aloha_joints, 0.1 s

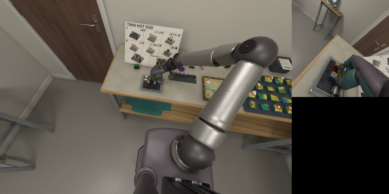R joints 24 57 42 96 9 32 -94, 521 169 87, 0 4 -100, 7 100 4, 3, tips 14 33 124, 17 59 126, 6 44 74, -10 41 66, -21 39 59. Torso joints 774. Base. Camera 7 163 791, 46 7 -88, 14 -99 0
[0.417, 1.001, 0.726, 1.668, 0.166, 0.553, -1.635, 0.04, 0.014, 0.033, 0.124, 0.017, 0.059, 0.126, 0.006, 0.044, 0.074, -0.010, 0.041, 0.066, -0.021, 0.039, 0.059, 0.774, 0.000, 0.000, 0.000]

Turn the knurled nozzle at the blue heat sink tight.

[0.417, 1.001, 0.725, 1.669, 0.166, 0.552, -1.635, 0.10, 0.016, 0.028, 0.124, 0.016, 0.063, 0.126, 0.006, 0.044, 0.073, -0.010, 0.041, 0.066, -0.021, 0.039, 0.059, 0.774, 0.000, 0.000, 0.000]
